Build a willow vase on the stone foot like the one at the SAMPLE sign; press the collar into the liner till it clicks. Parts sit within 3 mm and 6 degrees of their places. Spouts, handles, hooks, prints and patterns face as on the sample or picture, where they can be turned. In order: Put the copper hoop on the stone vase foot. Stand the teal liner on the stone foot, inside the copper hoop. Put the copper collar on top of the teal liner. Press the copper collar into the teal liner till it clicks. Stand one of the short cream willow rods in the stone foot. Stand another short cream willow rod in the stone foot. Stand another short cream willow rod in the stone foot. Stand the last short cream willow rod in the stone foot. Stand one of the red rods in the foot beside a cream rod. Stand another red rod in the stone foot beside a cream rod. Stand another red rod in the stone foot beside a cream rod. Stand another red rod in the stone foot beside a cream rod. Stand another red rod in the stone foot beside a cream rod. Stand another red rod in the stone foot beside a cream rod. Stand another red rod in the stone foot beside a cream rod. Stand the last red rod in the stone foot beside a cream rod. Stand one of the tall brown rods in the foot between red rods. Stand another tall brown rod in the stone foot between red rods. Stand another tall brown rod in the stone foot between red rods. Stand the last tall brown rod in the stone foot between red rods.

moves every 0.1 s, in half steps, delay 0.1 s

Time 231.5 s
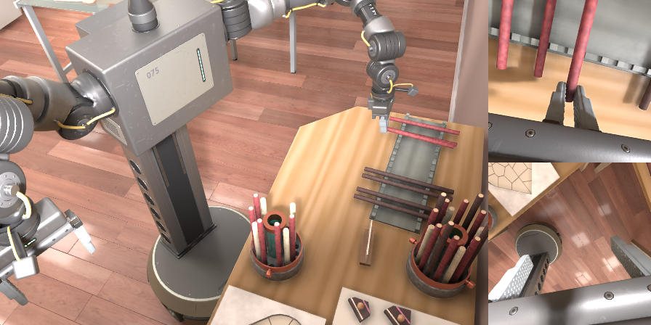C546 R409644333500600500429500429110e361571374 L590736498513599491457497410012e567640558

L422438438509490533500e518464435
L419442436509490533500e516464428
L419442436507492535500e513468430
L419444436505492536500
L417446435505490536500e506474434
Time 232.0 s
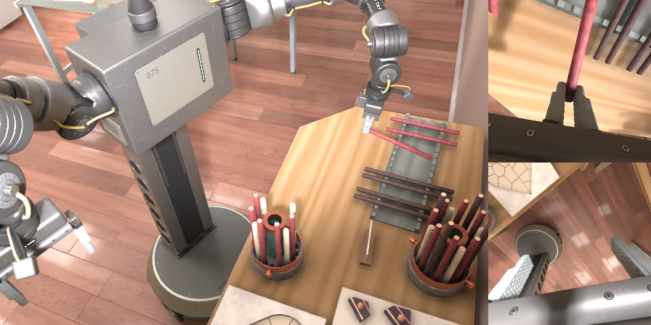C546 R409644333500600500429500429110e361570374 L569720482484599497467492406012e571632542

L415446436508490537500e503470433
L416444433508490537500e502476435
L416446433506490538500e499486442
L416446431506490538500
L416448433506490538500
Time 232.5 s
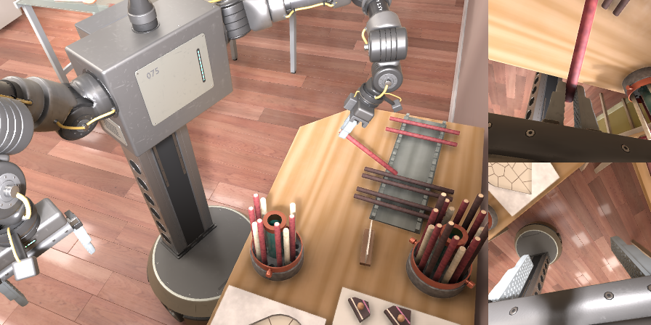C546 R409644333500600500429500429110e361571374 L547706464453588500479489403012e571626525

L416450433506490538500
L418450431506490538500
L418450431506490538500
L417452429506490538500
L418454431506488538500
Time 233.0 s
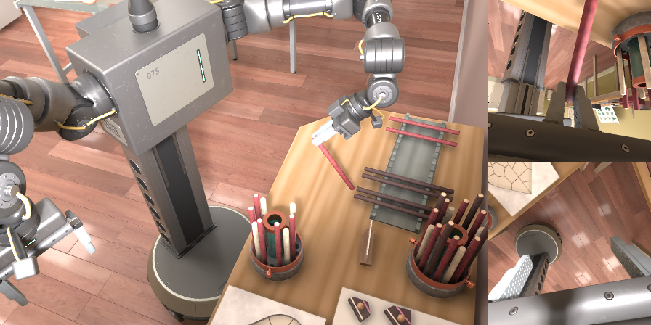C546 R409644333500600500429500429110e361571374 L524692446426568500491490401012e571629512

L418456431508488537500e496548460
L420460432506488538500e495556464
L423466433505488536500
L425472433505490536500
L435482434504490532500
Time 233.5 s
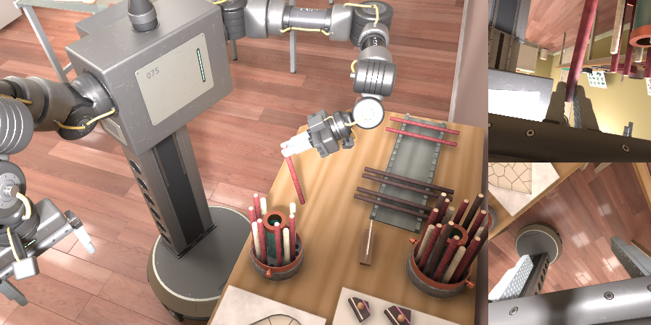C546 R409644333500600500429500429110e361571374 L503681428409540495503496400012e569643500

L448492435505490528500
L470504442503494518500
L489514449
L499514463
L502510475500498500500
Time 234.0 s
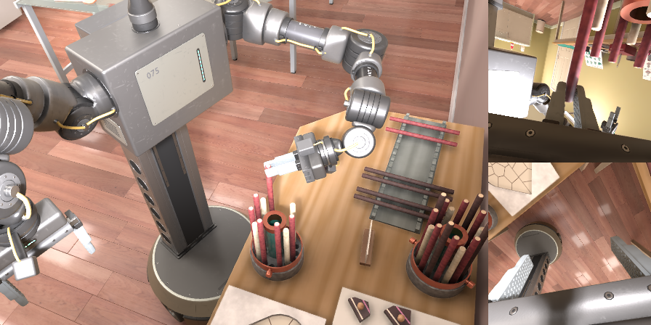C546 R409644333500600500429500429110e361571374 L494681413403524492508500400012e564656488

L501506487
hold
hold
hold
L500512500
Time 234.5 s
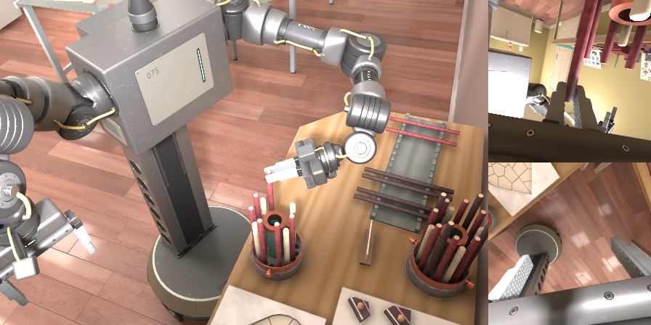C546 R409644333500600500429500429110e361571374 L494682410403524491509500400012e562656485

L500526500
L500530500
L501526502
L501520502
L500516500
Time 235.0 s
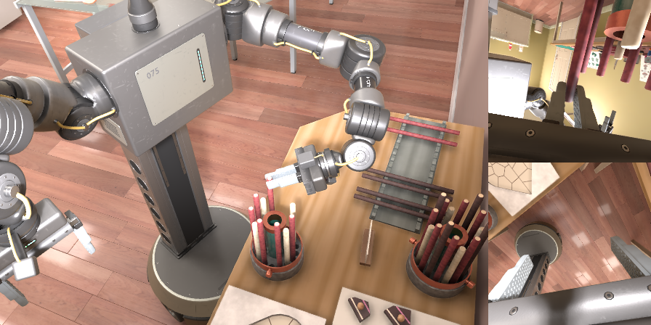C546 R409644333500600500429500429110e361571374 L494688410403524491509500400012e562658485

L500514500
L500516500
L500520500
L500524500
L500524500
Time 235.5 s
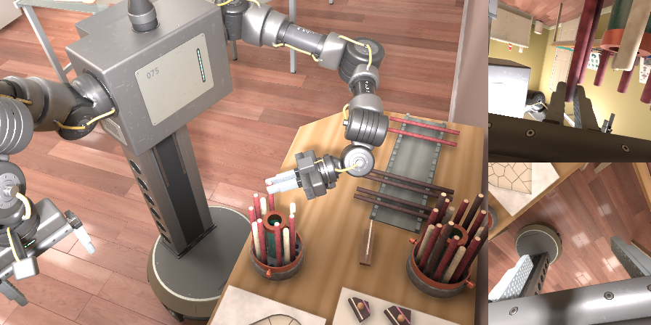C546 R409644333500600500429500429110e361571374 L494693410403524491509500400012e561659484

L500520500
L500514500
L500510500
hold
hold
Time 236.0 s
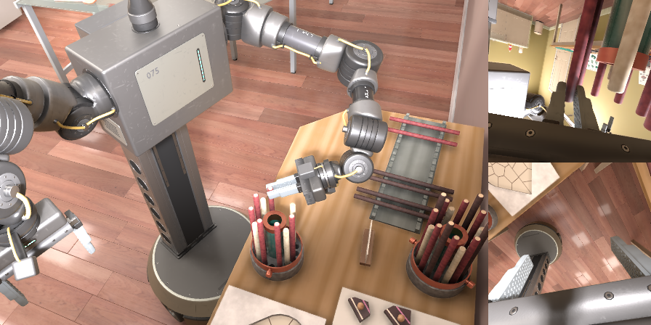C546 R409644333500600500429500429110e361571374 L494697410403524491509500400012e560661483

hold
L500502500500500500510
L500502500500500500508
hold
hold
L505490503
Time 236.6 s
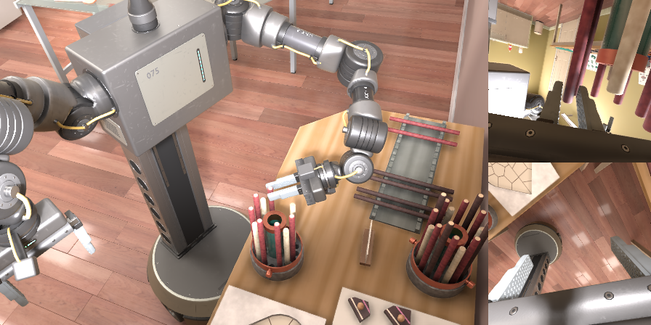C546 R409644333500600500429500429110e361571374 L494697410403524491509500400020e560661483

L515476502
L519468503
L520474505499500498500
L527486516498502494500
L541500531496504486500
